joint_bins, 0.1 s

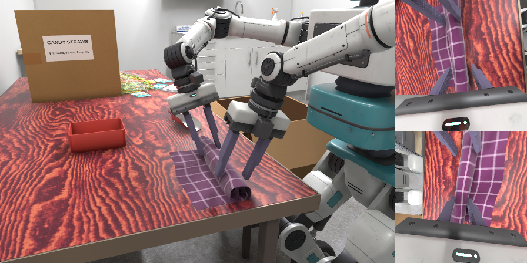R joints 100 25 -111 80 -57 75 -38, 464 -78 37, -25 22 -94, 96 -6 -27, 39. L joints 113 32 -122 115 -94 50 -11, 461 74 37, 26 -22 -94, -96 5 -27, 61. Torso joints 223. Camera 747 670 385, -30 -89 -35, -95 32 -1

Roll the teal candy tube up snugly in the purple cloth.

120 117 130 100 138 148 118 74 126 130 125 141 92 132 155 122 128
